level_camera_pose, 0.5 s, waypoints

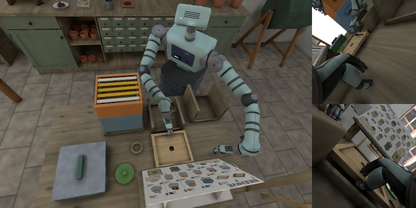R 163 950 419, 6 93 -36, 16 -36 -92, 14, tips 13 25 104, 20 52 106, 6 52 106. L 477 936 298, 0 100 0, 99 0 -13, 31, tips 12 -18 104, 18 -61 105, 4 -61 105. Base. Camera 985, 7 82 57, 100 -8 0
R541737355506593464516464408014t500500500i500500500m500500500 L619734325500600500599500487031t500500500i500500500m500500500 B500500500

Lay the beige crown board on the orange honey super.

R540716355506593464516464408000t502517495i499492497m499489495 Lt500501500
